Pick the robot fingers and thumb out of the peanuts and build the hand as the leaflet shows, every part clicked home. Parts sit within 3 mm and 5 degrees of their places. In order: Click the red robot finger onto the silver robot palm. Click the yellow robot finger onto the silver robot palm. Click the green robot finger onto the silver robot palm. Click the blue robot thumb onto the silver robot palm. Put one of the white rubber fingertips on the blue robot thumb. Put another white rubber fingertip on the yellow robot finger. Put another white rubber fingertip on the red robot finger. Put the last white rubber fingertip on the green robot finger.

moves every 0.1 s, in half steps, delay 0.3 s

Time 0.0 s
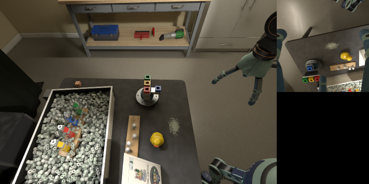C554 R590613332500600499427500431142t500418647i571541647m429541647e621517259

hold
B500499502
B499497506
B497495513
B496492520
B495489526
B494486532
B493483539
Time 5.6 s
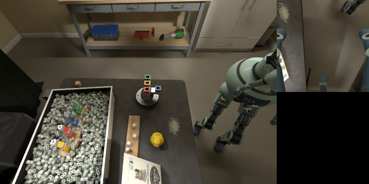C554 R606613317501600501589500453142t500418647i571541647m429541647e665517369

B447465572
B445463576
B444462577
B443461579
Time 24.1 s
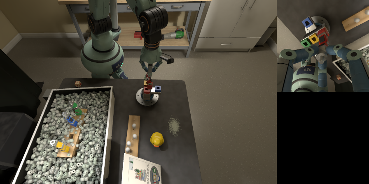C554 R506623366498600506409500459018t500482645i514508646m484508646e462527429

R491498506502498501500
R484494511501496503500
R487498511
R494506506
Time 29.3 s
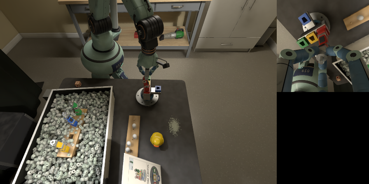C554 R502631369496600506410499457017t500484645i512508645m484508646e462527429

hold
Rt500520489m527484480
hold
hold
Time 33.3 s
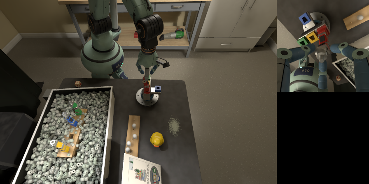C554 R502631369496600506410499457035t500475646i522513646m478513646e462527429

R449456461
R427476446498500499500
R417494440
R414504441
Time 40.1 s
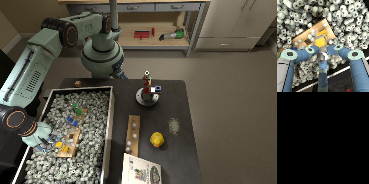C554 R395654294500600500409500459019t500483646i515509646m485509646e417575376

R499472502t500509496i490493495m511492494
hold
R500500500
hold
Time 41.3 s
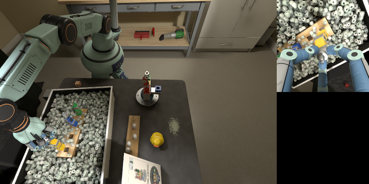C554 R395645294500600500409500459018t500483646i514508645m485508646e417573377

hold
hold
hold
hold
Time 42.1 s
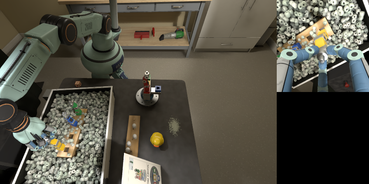C554 R395645294500600500409500459018t500483646i514508646m485508646e417573377

Ri492492495m512492493
hold
hold
hold
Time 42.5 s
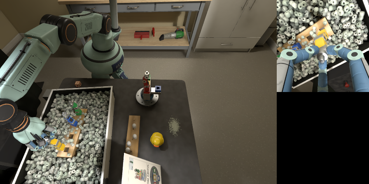C554 R395645294500600500409500459018t500483646i514508645m485508646e417573377

hold
hold
hold
hold
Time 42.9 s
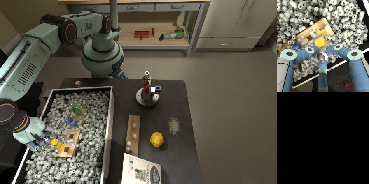C554 R395645294500600500409500459019t500483646i515508645m485508646e417573377

hold
hold
hold
hold
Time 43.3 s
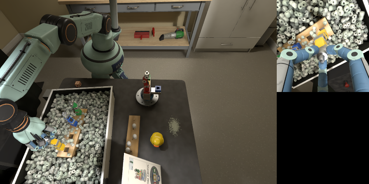C554 R395645294500600500409500459019t500483646i515508645m485508646e417573377

hold
hold
hold
hold
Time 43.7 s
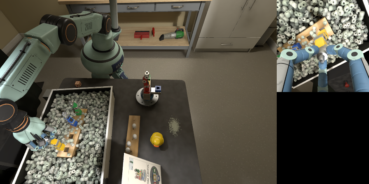C554 R395645294500600500409500459019t500483646i515508645m485508646e417573377

R514484511500486500500i491494495m511491493
R528472524500470500500
R538472533500464500500
R544482536500464500500
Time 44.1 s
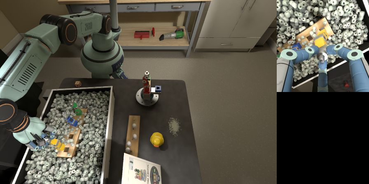C554 R395644294500600500410500457019t500483646i515508645m485508646e417573377

R544488536500462500500
R543490538500462500500i492493496
R543490541500462500500
R543490541500462500500
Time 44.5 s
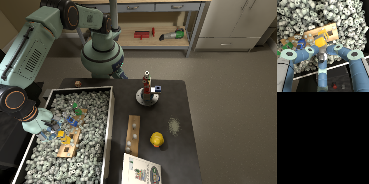C554 R404640301500600499424500434018t500483646i515508645m485508646e422560383

R543490541500462500500
R543490541500462500500
R543490541502462501500
R543490541502462501500
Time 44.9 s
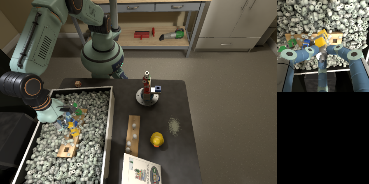C554 R413638310500600499446499416018t500483646i515508646m485508646e429549391

R541492540500462500500
R541490540500462500500
R543490541500462500500
R543490541500462500500
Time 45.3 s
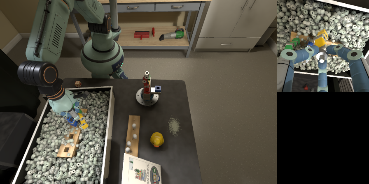C554 R422636319500600499473499404018t500483646i515508646m485508646e434541398

R543490541502462501500
R541490540502462501500
R541490540500462500500
R540488541500462500500
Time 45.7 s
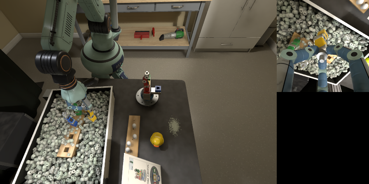C554 R432634328500600498502498400018t500483646i515508646m485508646e439535406

R542488542500462500500
R543490541502462501500
R543490541502462501500
R541488540500462500500
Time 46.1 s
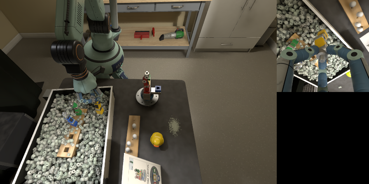C554 R441632337500600498531498405018t500483646i515508646m485508646e443530414

R541488540500462500500t499510495i493493496
R543488541500462500500
R543488538500462500500
R543488538502462501500
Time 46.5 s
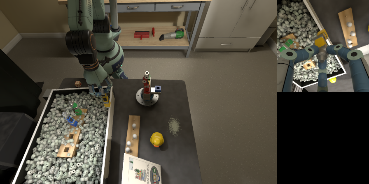C554 R450630346500600498558498418018t500483646i515508646m485508646e446526422

R543488541502462501500
R544486539500462500500
R544486539500462500500
R544488539500462500500
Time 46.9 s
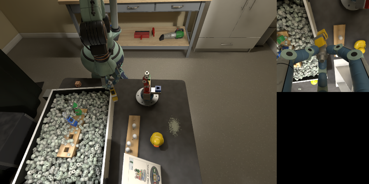C554 R459627354500600498579499438018t500483646i515508646m485508646e448523430

R544488539500462500500
R543486538502462501500
R545486537502462501500
R545488534500462500500
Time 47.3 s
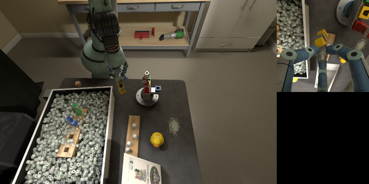C554 R470624364501600497594499467018t500483646i515508646m485508646e449521439

R546488535500460500500
R546486535500462500500
R546486535500462500500
R547488534500462500500
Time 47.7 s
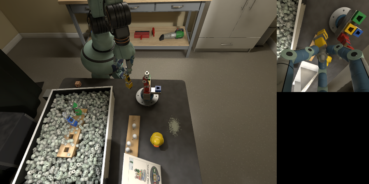C554 R479622371500600497600499492018t500483646i515508646m485508646e449520443

R548490532500462500500
R549492530500462500500
R553496525500464500500
R551504520500468500500
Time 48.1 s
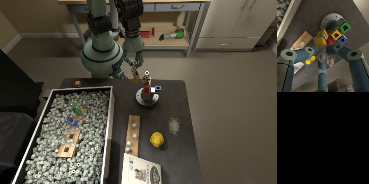C554 R491619379500600497597500525018t500483646i515508646m485508646e449519448

R539520510500480500500
R523528500
R509520496
hold
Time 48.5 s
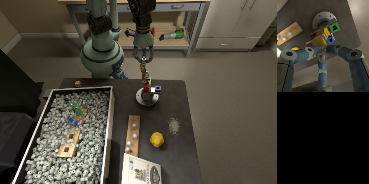C554 R500620384501600497589501546018t500483646i515508646m485508646e450519447

Rt499510495i494494496m512490492
hold
hold
hold
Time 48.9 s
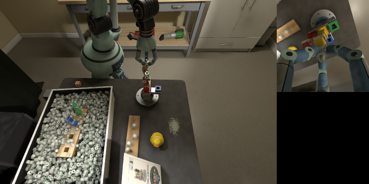C554 R502623383501600497589501546018t500483646i515508646m485508646e453520445

hold
hold
R500500500
R502506501
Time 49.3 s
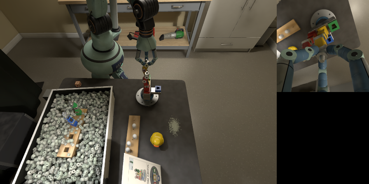C554 R502623383501600497589501546018t500483646i515508646m485508645e453520445

R502510501
R503512499
R504512498
R504510498
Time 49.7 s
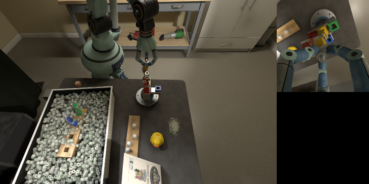C554 R502624383501600497589501546018t500483646i515508646m485508645e453520444

R501508498
R500510500
R500510500
hold
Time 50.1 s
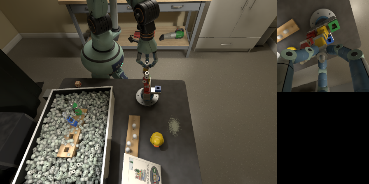C554 R503627383501600497589501546018t500483646i515508646m485508645e454521443

hold
hold
R499506502
R500512500t499516492i486489492m518486487
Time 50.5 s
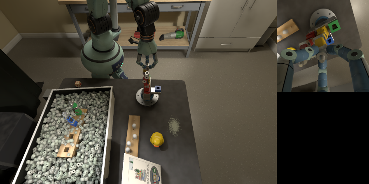C554 R503628383501600497589501546019t500483646i515508646m485508645e455521442

R500514500t499522487i478485485m526482480
R500514500t499523487i478485485m526482479
R500514500t499523487m527482479
R499518502502500501500t499522487
